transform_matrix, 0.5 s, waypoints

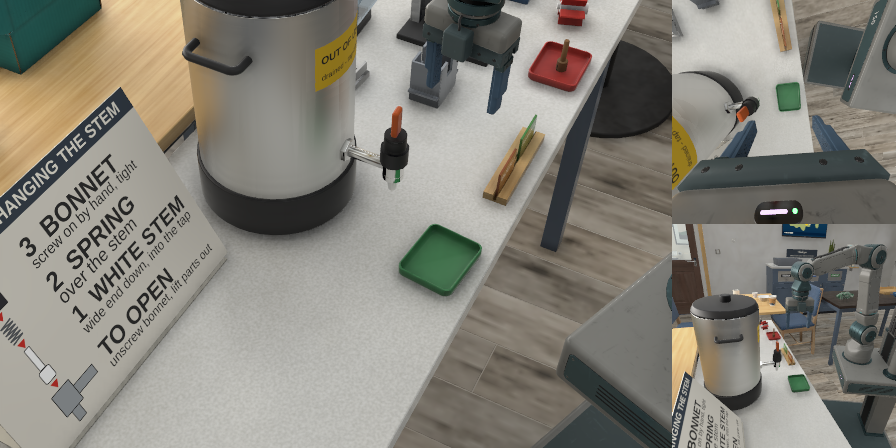R 419 193 305, 0 0 -100, -97 -24 0, 80. Camera -207 962 1105, 51 -45 -73, -66 -76 1
matrix: 0.238 -0.971 0.000 0.419 -0.971 -0.238 -0.001 0.193 0.001 0.000 -1.000 0.305; gripper: 0.080

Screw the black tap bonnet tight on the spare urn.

done
